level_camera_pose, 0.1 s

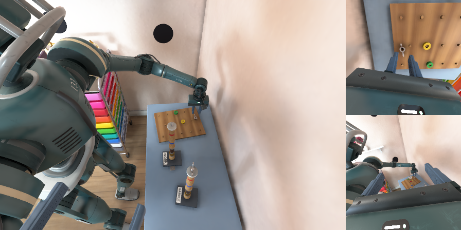R -103 268 63, 24 7 97, 97 0 -24, 110. L 142 825 701, -2 100 1, -100 -2 3, 28. Camera 1626, 0 77 63, 100 0 0
R474567266524507597597500476110 L535706425498600501400498503028

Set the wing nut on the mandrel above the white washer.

L536709426499600501400499503028
